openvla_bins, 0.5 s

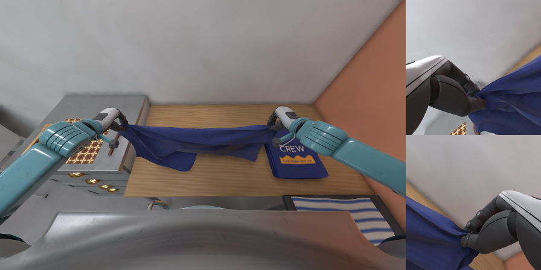R 275 -42 544, 0 26 97, 0 -97 26, 0, tips 15 35 125, 22 51 126, 5 51 127. L -319 -38 548, 0 27 96, 0 96 -27, 0, tips 18 -37 125, 21 -53 126, 6 -51 125. Base. Head 0 55. Camera 1575, 0 -57 -82

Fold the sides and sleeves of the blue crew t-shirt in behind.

128 107 98 128 128 128 0 128 128 128 128 128 128 128 128 128 127 107 97 128 128 128 0 128 128 128 128 128 128 128 128 128 128 128 128 128 128
